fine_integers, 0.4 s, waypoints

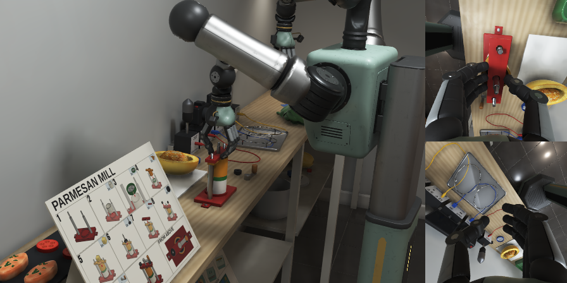R 456 -500 320, 0 1 -100, -90 44 0, 24, tips 0 -22 144, 23 20 146, 0 20 146, -23 19 146. L 407 78 152, 0 1 -100, 99 15 0, 27, tips 0 23 144, 23 -21 146, 0 -22 146, -23 -22 146. Base. Camera -340 1520 697, 45 -84 -30, -87 -48 5
45621,-49989,32014,-16587,26600,35,2371,0,-2151,14448,2303,1953,14607,0,1990,14641,-2303,1933,14647,40744,7768,15156,-20454,-23805,-76,2703,0,2303,14402,2303,-2128,14555,0,-2170,14569,-2303,-2204,14564,0,0,0

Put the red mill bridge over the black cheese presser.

45661,-49962,32009,-16734,26546,45,2384,0,-2138,14442,2303,1876,14611,0,1981,14688,-2303,1879,14648,40732,7884,15195,-20399,-23752,-147,2848,0,2413,14408,2303,-2238,14564,0,-2277,14573,-2303,-2309,14568,-10,71,5
